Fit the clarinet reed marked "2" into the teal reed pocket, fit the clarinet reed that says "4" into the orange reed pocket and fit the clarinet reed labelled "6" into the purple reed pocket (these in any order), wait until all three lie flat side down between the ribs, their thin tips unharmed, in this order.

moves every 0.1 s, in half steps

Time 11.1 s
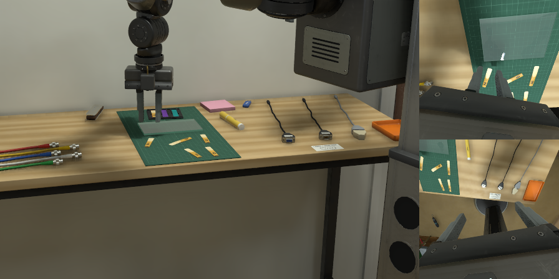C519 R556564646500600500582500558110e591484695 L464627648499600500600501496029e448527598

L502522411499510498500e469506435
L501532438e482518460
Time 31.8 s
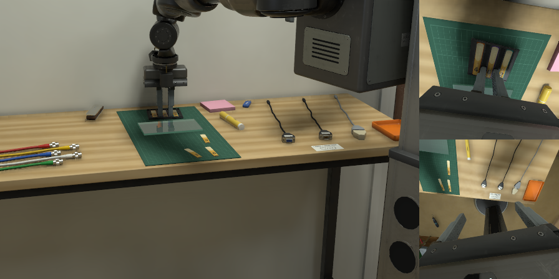C519 R556564646500600500582500558110e591484695 L471636691500600501599500516016e484547635

L500494500
L500482500
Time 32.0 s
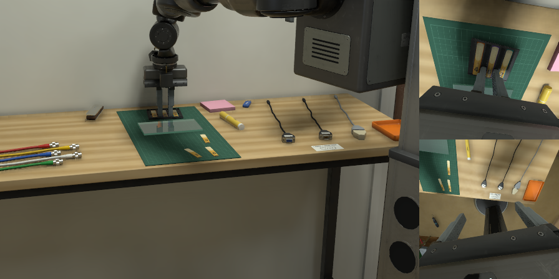C519 R556564646500600500582500558110e591484695 L471636691500600501599500516016e484547635

L501462497
L501442493e465448485
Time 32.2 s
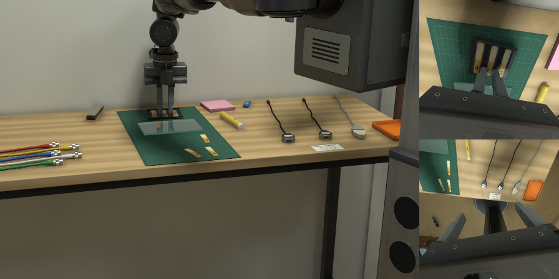C519 R556564646500600500582500558110e591484695 L471633691500600501599500517016e483545634

L504426479e445424470
L505420458e431408454
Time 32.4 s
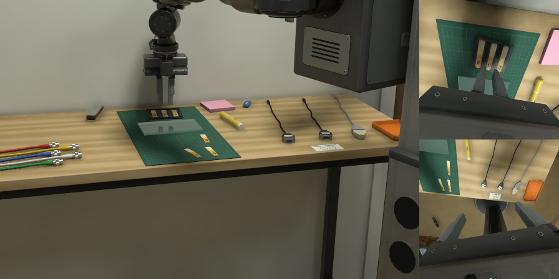C519 R556564646500600500582500558110e591484695 L471626690500600501599500516016e478538632

L509426441500500500540e431414443
L510440434499500498540e437432443
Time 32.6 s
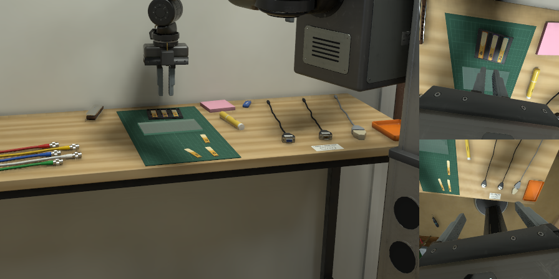C519 R556564646500600500582500558110e591484695 L472619685499600501599500516016e471530626

L511458442499500498540e452454451
L507472457499500498540e470470467
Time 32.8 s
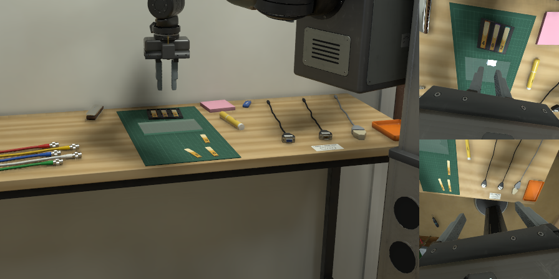C519 R556564646500600500582500558110e591484695 L473614679500600501599500517032e465524621

L505486476497500499540e486486484
L501494488497500499540
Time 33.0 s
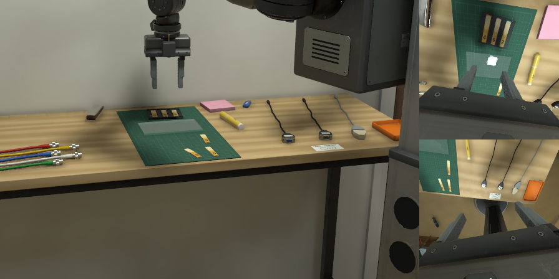C519 R556564646500600500582500558110e591484695 L473613676500600501599500516061e464523619

L501498497500500500540
L500500500500500500535
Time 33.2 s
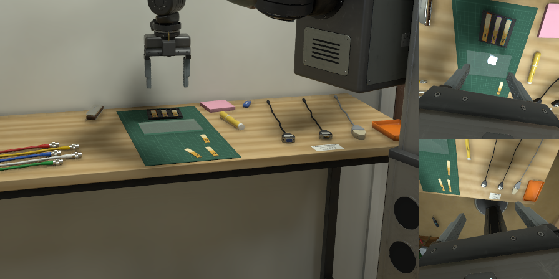C519 R556564646500600500582500558110e591484695 L473612676500600500599500517082e463523619

hold
hold
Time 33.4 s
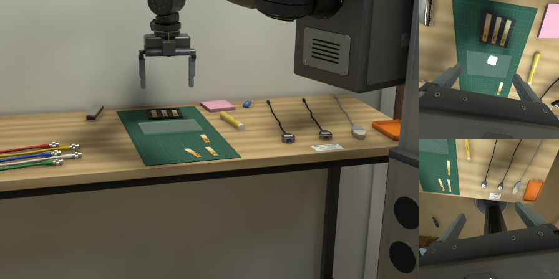C519 R556564646500600500582500558110e591484695 L473612676500600501599500517110e463523619

hold
hold
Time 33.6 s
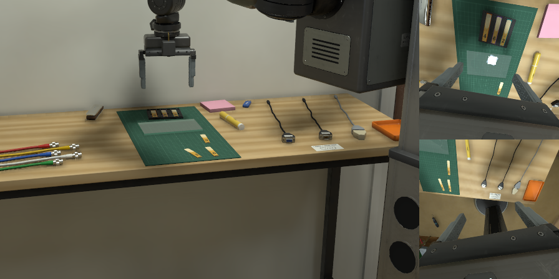C519 R556564646500600500582500558110e591484695 L473612676500600500599500517110e463523619

hold
hold
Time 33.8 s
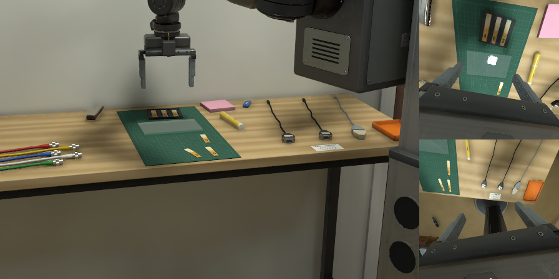C519 R556564646500600500582500558110e591484695 L473612676500600500599500517110e463523619

hold
hold
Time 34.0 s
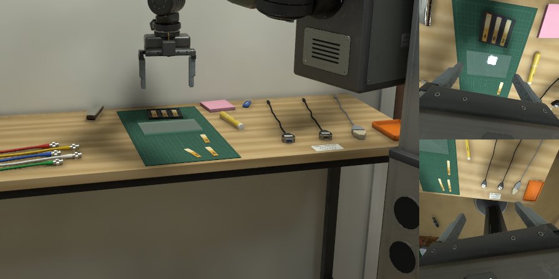C519 R556564646500600500582500558110e591484695 L473612676500600500599500517110e463523619

hold
hold
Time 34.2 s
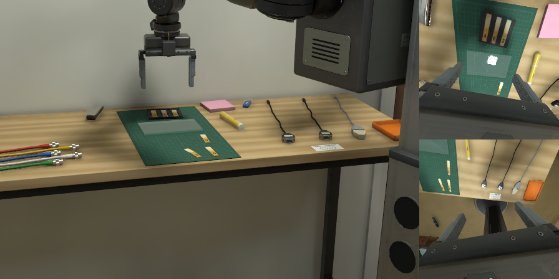C519 R556564646500600500582500558110e591484695 L473612676500600500599500517110e463523619

hold
hold
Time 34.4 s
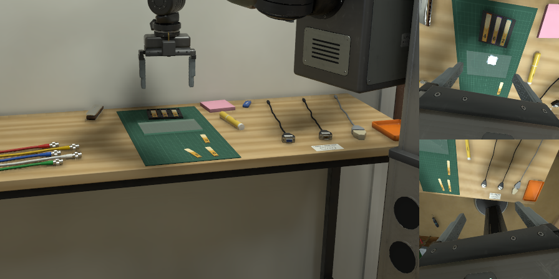C519 R556564646500600500582500558110e591484695 L473612676500600500599500517110e463523619

hold
hold
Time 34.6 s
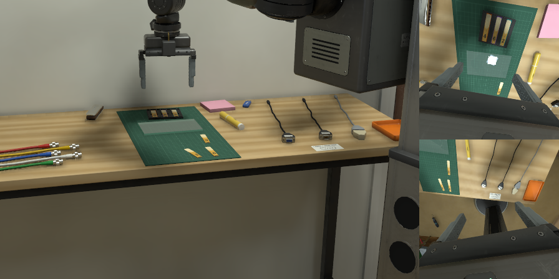C519 R556564646500600500582500558110e591484695 L473612676500600500599500517110e463523619

done
